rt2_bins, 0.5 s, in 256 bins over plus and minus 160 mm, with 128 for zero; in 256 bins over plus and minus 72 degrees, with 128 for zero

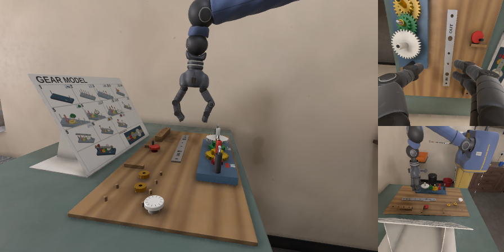R 555 -750 137, 1 0 -100, 100 -7 1, 69, tips 0 -53 177, 15 39 178, -15 39 178. Base. Camera 543 -32 272, 3 -97 -24, -100 -4 6

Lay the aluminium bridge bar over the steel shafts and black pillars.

0 152 131 105 128 129 129 202 128 143 128 128 120 128 128 120 128 128 128 128
